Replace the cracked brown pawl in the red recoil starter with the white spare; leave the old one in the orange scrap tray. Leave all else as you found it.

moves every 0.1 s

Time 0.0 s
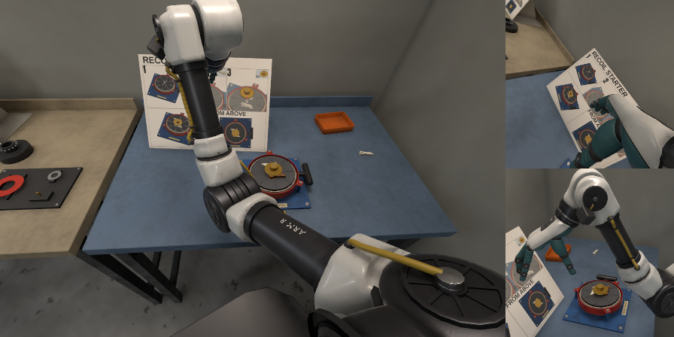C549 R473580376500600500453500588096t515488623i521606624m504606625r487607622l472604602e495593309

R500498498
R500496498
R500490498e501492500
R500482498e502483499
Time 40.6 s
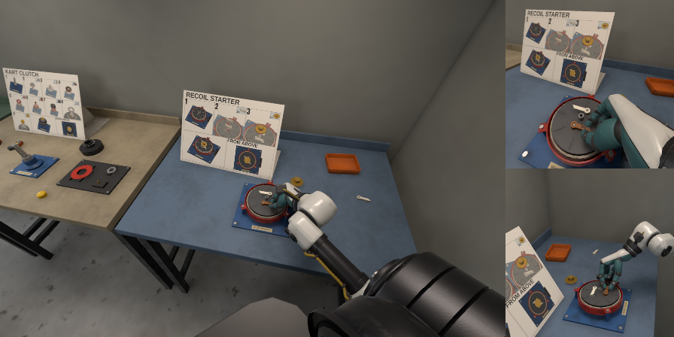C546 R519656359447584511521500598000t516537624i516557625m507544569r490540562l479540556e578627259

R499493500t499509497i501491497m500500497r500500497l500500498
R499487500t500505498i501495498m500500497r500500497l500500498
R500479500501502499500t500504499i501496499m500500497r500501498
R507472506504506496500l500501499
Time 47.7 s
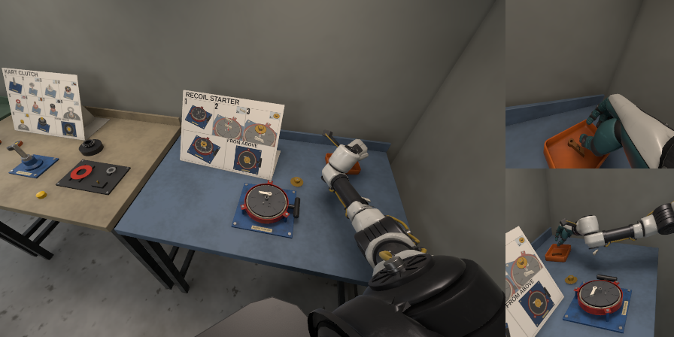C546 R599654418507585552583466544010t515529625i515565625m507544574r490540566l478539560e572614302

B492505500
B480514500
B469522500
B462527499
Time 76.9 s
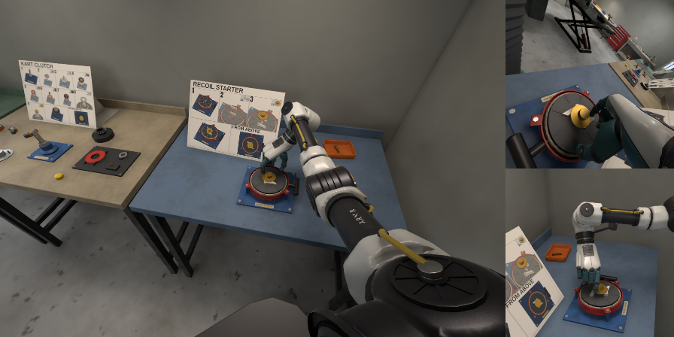C546 R522653396499600500403499476037t515512625i515583625m506544574r490541566l479539560e545598326

R525501505i502485499
R526501494
R522500484i502494499
R514498478i500504501
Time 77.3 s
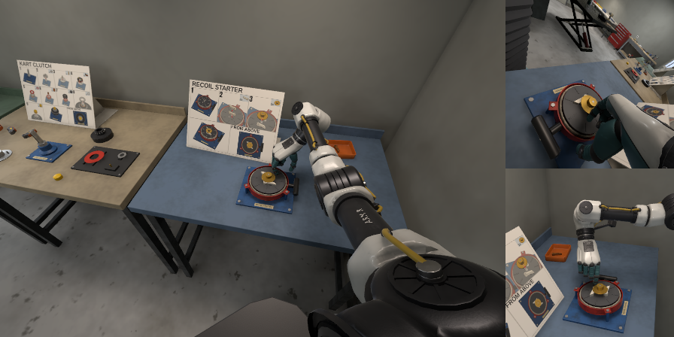C546 R531654393500600500403500476030t515512625i517570624m506544574r490541566l479539560e549598325

R503497476i498511501
R494498476i498511501
R485498481i499507500
R479499487i499509500
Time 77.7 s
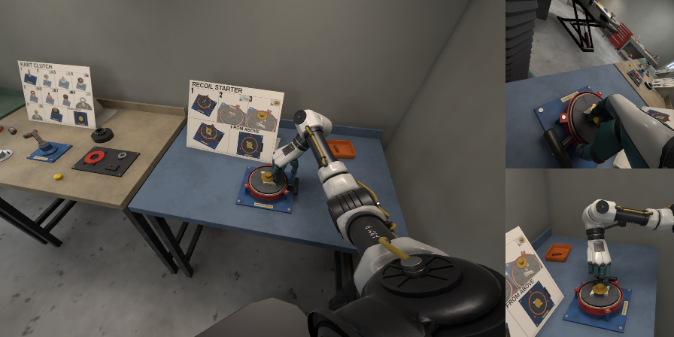C546 R529654386501600500403501476031t515512625i516572625m506544574r490541566l479539560e557607317

R474499497i499512500
R473499507500500501500i498517501
R476499517i496522501
R482500528i494523500
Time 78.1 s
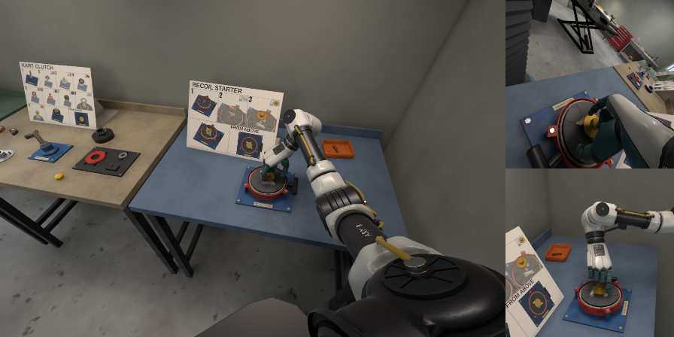C546 R521653389500600500403500475039t515512625i516588625m506544574r490541566l479539560e551607320

R495501530i494509499
R506501523i497503500
R517499514i499497500
R522496505i502491501
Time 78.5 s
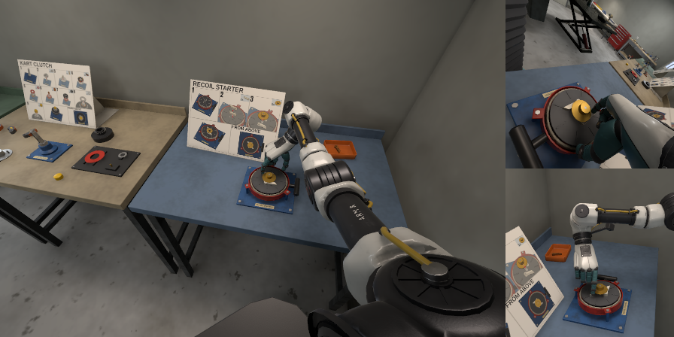C546 R523655395499600499403499475043t515511625i513595624m506544574r490541566l479539560e544595326

R524497495i502487501
R522499487i503485501
R515501478i504487501
R507501471i504493500
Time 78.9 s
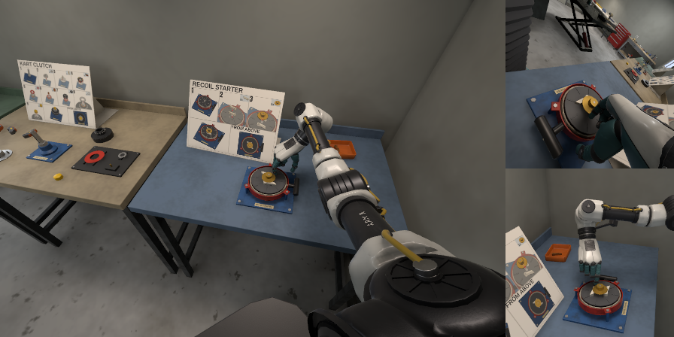C546 R532654392500600500403500476034t515511625i515577625m506544574r490541566l479539560e551599323

R495499473
R486499477i501501500
R479499486i500504500
R476499494i499509501
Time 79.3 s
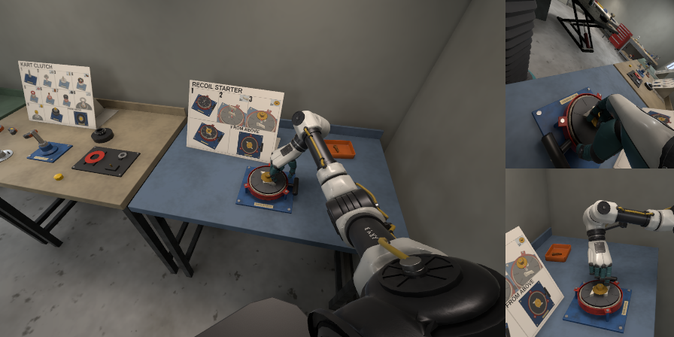C546 R527654386501600500403501475029t515512625i518568624m506544574r490541566l479539560e557607317

R475499505i498514501
R476499514i498520502
R480499524i497526502
R484498531i495532502
